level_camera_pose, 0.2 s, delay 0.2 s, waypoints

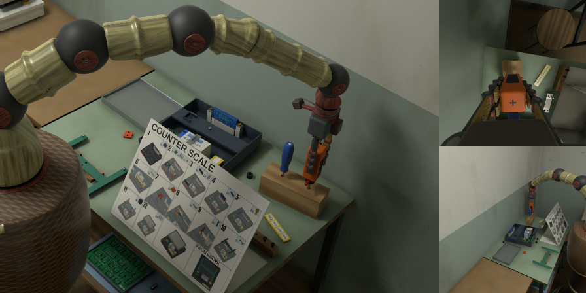R 355 1194 1317, 1 100 0, -52 0 -85, 41. Base. Camera 1367, 5 66 75, 100 -8 0
R589799579501600500448500415041 B500500500

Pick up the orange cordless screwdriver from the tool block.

R588775579501600500448500415030
